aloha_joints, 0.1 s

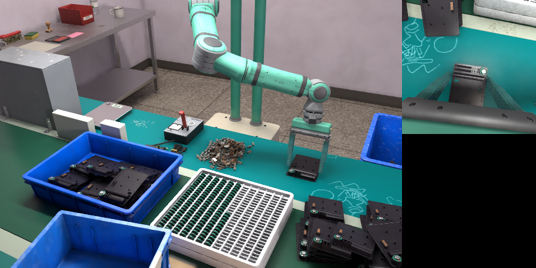R joints -25 81 -107 87 68 -79 116, 391 568 33, 26 1 -97, 3 -100 0, 102. Camera 1569 811 867, -75 -42 -51, -47 88 -4
[-0.429, 1.422, -1.860, 1.517, 1.187, -1.382, 2.019, 0.80]

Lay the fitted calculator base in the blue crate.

[-0.429, 1.408, -1.866, 1.505, 1.174, -1.370, 2.012, 0.80]
